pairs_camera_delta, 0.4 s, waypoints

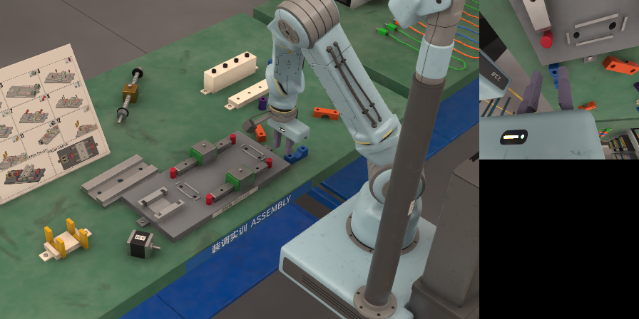R 97 -39 1875, -5 77 63, -69 -49 54, 27. Base. Camera 1217, 4 -77 -63

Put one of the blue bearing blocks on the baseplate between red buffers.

position x=+39 y=-8 z=+35 rotation rx=+0.0 ry=+0.8 rz=+0.6 | base forward=+0 left=+0 turn_left=+0.0
